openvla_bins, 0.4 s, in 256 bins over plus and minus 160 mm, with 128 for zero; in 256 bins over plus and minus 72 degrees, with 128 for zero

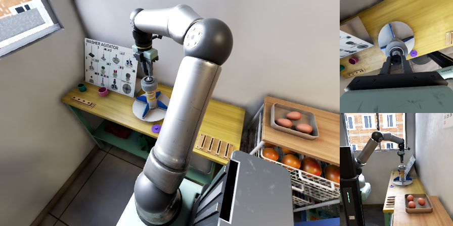R -106 -199 733, 0 63 78, 78 48 -40, 28. Camera 712, 0 -63 -77

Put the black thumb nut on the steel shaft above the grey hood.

128 130 130 128 128 128 50
